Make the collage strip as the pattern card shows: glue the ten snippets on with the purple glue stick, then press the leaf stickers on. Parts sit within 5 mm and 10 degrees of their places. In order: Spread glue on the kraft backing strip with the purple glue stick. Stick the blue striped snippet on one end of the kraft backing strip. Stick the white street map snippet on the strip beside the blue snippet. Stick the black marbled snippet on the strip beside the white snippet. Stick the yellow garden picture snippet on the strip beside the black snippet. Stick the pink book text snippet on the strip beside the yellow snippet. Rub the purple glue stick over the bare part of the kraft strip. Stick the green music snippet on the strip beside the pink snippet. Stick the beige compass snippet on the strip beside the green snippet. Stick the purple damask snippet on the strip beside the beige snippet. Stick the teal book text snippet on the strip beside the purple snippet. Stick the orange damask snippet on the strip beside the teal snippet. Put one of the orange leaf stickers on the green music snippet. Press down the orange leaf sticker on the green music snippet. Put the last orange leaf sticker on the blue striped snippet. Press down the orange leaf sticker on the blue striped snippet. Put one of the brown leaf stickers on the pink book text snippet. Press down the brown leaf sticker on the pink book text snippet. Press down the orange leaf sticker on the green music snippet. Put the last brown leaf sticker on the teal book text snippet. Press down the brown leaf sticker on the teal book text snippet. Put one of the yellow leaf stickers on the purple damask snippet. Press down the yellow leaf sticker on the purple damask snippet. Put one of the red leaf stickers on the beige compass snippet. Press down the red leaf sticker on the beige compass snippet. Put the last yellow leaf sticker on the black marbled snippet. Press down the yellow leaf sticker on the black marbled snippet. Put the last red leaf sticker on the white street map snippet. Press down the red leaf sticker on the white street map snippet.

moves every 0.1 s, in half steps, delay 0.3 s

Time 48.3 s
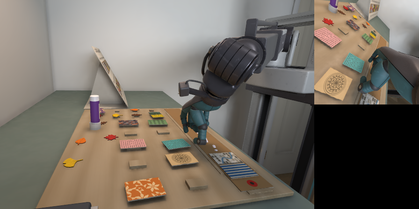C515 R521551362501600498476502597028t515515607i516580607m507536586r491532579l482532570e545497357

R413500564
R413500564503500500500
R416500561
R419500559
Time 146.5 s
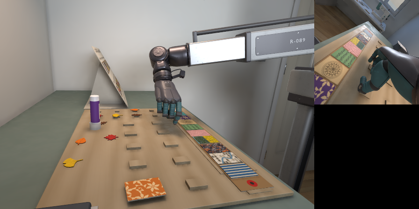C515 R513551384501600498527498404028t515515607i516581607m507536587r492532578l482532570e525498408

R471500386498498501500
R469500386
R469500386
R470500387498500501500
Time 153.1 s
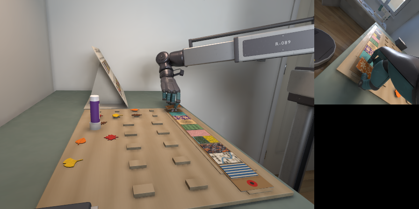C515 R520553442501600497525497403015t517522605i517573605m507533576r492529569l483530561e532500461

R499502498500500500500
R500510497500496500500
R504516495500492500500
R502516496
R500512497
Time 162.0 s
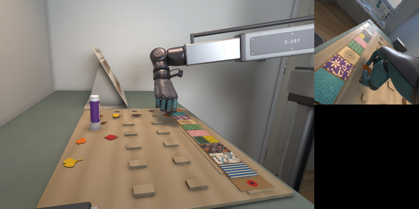C515 R518552403500600499524500403002t518531604i519563605m507534578r492530570l483531562e532498427

R539508468t499502498m500499498r500500498l501500500
R524514479t500501499i501496498
R510510490m500500501r500500499
R502504496l501501501
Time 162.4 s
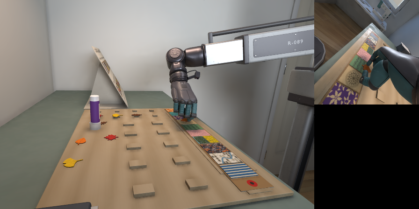C515 R529552395500600500523500403002t518531605i518563605m507534577r492530570l483531562e542498420

hold
hold
hold
R498510501500502500500
R498518501502504499500
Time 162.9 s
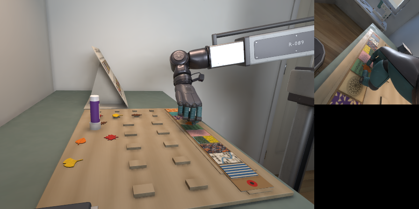C515 R531554393500600499523499403002t518531604i518563605m507533578r492530570l483531562e545499418

R497518500
R497512500
hold
hold
R500502500i500497498r499500500
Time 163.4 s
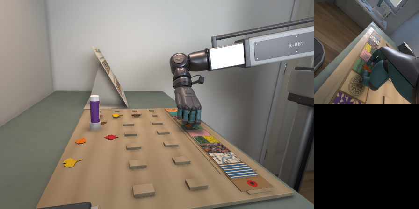C515 R531557393501600500521500402002t518531604i518563605m507533578r492530570l483531562e545502418

R502502499498500501500i500499500r499500500l500500501
R502502499493500500500t500499500i500501500r500500499l500500499
R500500500488500497500r500500499l501500500
R500498500490500497500t500498500i500501500l501500500
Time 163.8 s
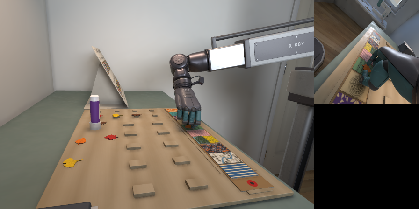C515 R531557393500600500521500402002t518531604i518563605m507533578r492530570l483531562e546502418

R498500501494500499500i500502500
hold
R497500500i500501500
R499500498
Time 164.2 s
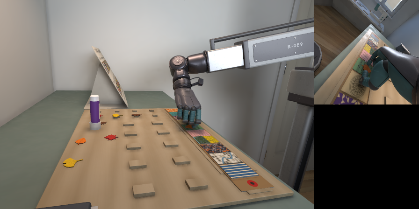C515 R532557393501600493521493403004t518529604i518565605m507533578r492530570l483531562e545503420

hold
hold
Rm500501504r500500504l500500504
R497500502494500499500t500504500i500496500m499503509r499501508l499501509
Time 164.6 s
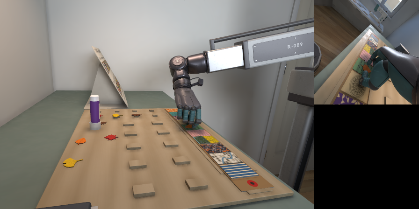C515 R532557393501600493521493403005t518529604i518566605m507533578r492530570l483531562e545503420

R496498505490500497500t500505500
R498498507i500495499m500502505
R498502507496500498500t500503500i501496499
R498502507t500502500l501501501
Rt500502500
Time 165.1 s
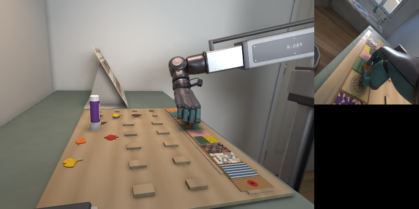C515 R531556393502599489521489403001t518532604i518562605m506536586r491531578l481532570e544504423

hold
R498502501t501505496i501493496m500499498r501500497l501500499
Rt501512493i502487492m500498496r501499496l501499496
Rt500499501i499501501m500500501r500500499l500500501
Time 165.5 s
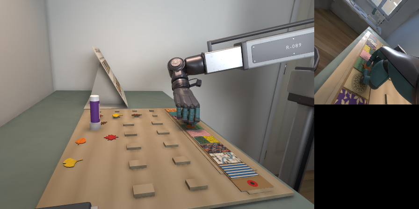C515 R531557394503599488521488403000t517536604i519559604m507536586r491531579l482532570e544505424

Rt500500501i499501501m500501501l500500501
Rt501505498i499500500m500499497r500499497l501500498
R499500498503500500500t500505498i500498499
R499500498510500503500t500502499i500501500m500498496r500499496l502500496
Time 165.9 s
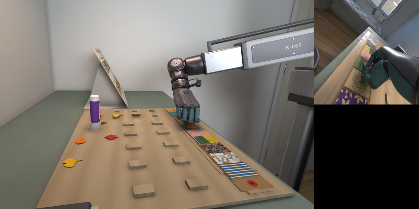C515 R531557394503599488521487403000t518540602i521552600m507535584r492531576l482531568e544505424

R499502498518500504500i500498500m500498496r500499496l502500496
R497504500526500505500t500498500i500503501m500499496r500499496
R499504498530500507500t500496502i499505503m500501504r500501503l500500505
R499502498521500504500i499505502r500501503l499500505
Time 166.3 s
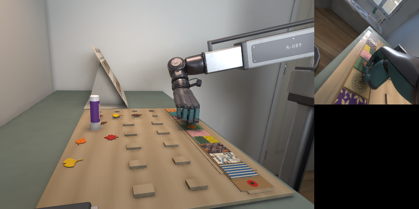C515 R531557394502600492521492403000t518541602i520554601m507534581r492530574l483531565e545503421

Ri499505503r500501503
R498502501i499505503m500501503r500501503l500501502
Ri499505504m500501502l500501502
Rt499499500i498506504m499501502l500501502
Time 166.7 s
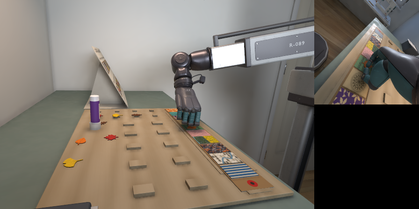C515 R531557395498600509521509403000t518538604i520556602m507534584r492531576l483531567e546500416

R498504501t500495500i498510504m499501501l500501502
R498504504t500493500i497515504
R496504505i497516505
Ri497515505l500500501
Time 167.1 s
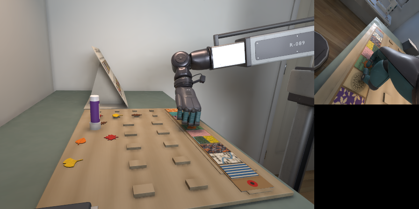C515 R531557395498600509521509403000t517536604i519557602m506535586r492531578l482532569e546500416

R497506502i497513505
R497504502t500499500i497513505
R494498502506500501500
R492492499508500501500
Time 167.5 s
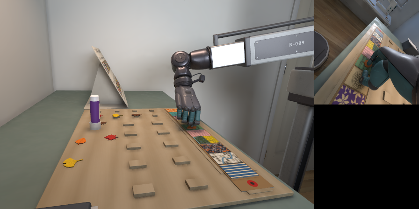C515 R531557396498600508521509403004t518531604i518564603m506536587r492532579l482532570e546500417

R493492500510500503500i498508504
R495494504510500503500i499503502
R498496504i500500501
Ri500497500
